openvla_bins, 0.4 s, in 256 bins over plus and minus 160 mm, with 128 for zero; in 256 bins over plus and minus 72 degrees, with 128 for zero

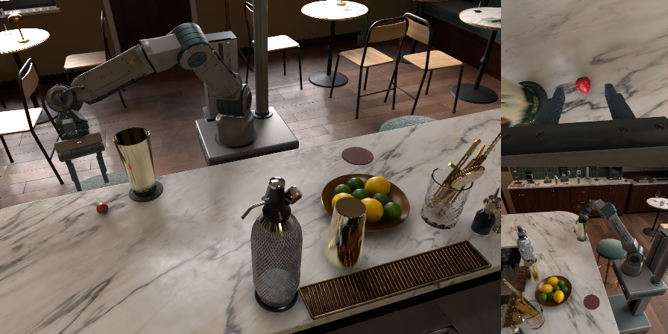R -412 41 1014, 29 96 6, -89 29 -35, 57. Camera 706, -4 -80 -60

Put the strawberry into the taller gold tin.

132 143 133 128 128 128 123
